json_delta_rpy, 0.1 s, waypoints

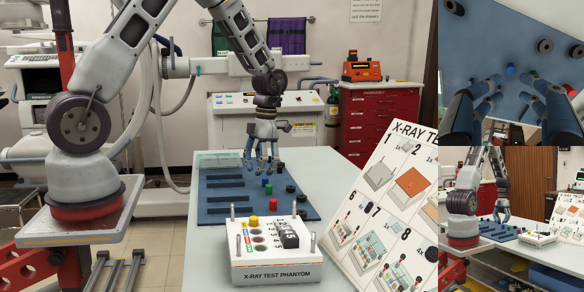R 711 198 68, -11 -5 -99, 34 -94 0, 29, tips 18 -23 147, 18 23 147, -18 22 146, -18 -22 146. Base. Camera 540 -774 405, 5 96 -26, 100 -6 -3

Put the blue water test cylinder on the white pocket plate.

{"arm": {"position": {"x": 1.7, "y": -0.1, "z": -18.9}, "rotation": {"roll": 0.0, "pitch": 0.0, "yaw": 0.1}, "grip": 0.24, "thumb": {"thumb_x": 0.0, "thumb_y": -0.3, "thumb_z": -0.2}, "index": {"index_x": 0.0, "index_y": 0.7, "index_z": 0.3}, "middle": {"middle_x": 0.0, "middle_y": -0.6, "middle_z": -0.1}, "ring": {"ring_x": 0.0, "ring_y": 0.2, "ring_z": 0.0}}, "base": {"forward": 0.0, "left": -0.6, "turn_left": 0.0}}
